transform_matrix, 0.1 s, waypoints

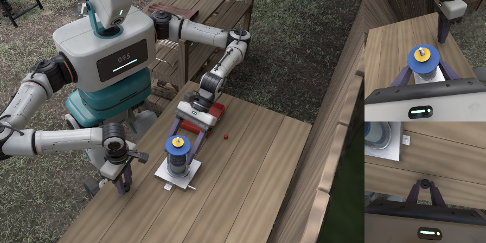R 429 -221 831, 0 0 -100, 40 -92 0, 32. L 485 -39 905, 16 -69 -71, -97 -23 0, 81. Base. Camera 1009 -464 1819, -51 43 -74, 65 76 0
right matrix: 0.918 0.396 -0.002 0.429 0.396 -0.918 -0.004 -0.221 -0.003 0.003 -1.000 0.831; gripper: 0.032
left matrix: 0.162 -0.973 0.163 0.485 -0.689 -0.230 -0.688 -0.039 0.707 -0.001 -0.708 0.905; gripper: 0.081
base: 0.000 0.000 0.000

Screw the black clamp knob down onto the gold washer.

right matrix: 0.918 0.396 0.004 0.429 0.396 -0.918 -0.005 -0.221 0.002 0.006 -1.000 0.848; gripper: 0.000
left matrix: 0.163 -0.973 0.165 0.485 -0.692 -0.232 -0.684 -0.039 0.703 -0.002 -0.711 0.905; gripper: 0.102
